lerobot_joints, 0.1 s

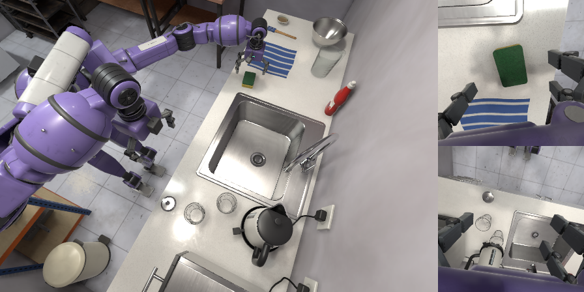R joints 156 61 -86 95 -52 102 -110, 487 -31 1277, 0 0 -100, 0 100 0, 128. L joints 82 84 -37 45 -99 99 -99, 599 641 992, 0 0 -100, -98 -17 -1, 128. Torso joints 404. Camera 779 -197 1844, -16 38 -91, 91 42 1
{"right_j1.pos": 156.0, "right_j2.pos": 60.8, "right_j3.pos": -85.6, "right_j4.pos": 94.7, "right_j5.pos": -51.6, "right_j6.pos": 102.3, "right_j7.pos": -109.8, "right_grip.pos": 100, "left_j1.pos": 81.9, "left_j2.pos": 83.7, "left_j3.pos": -36.7, "left_j4.pos": 45.1, "left_j5.pos": -99.1, "left_j6.pos": 98.6, "left_j7.pos": -98.7, "left_grip.pos": 100, "t1.pos": 403.5}

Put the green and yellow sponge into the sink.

{"right_j1.pos": 156.0, "right_j2.pos": 60.8, "right_j3.pos": -85.6, "right_j4.pos": 94.6, "right_j5.pos": -51.6, "right_j6.pos": 102.3, "right_j7.pos": -109.8, "right_grip.pos": 100, "left_j1.pos": 78.8, "left_j2.pos": 83.3, "left_j3.pos": -36.5, "left_j4.pos": 45.9, "left_j5.pos": -97.9, "left_j6.pos": 96.0, "left_j7.pos": -98.4, "left_grip.pos": 69, "t1.pos": 403.5}
